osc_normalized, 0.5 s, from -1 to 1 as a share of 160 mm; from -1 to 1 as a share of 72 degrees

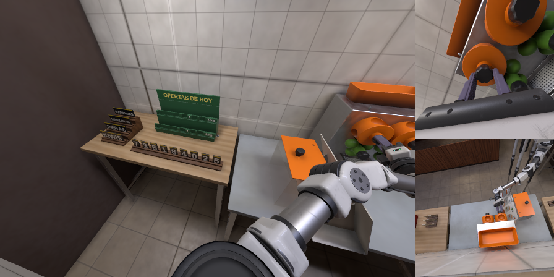R 849 -576 322, 100 -2 -2, -3 -65 -76, 37. Base. Camera 252 21 712, 74 19 -65, 24 -97 0

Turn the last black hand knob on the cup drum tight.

[-0.001, -0.007, 0.001, -0.014, -0.001, -0.001, 0.52, 0.000, 0.000, 0.000]
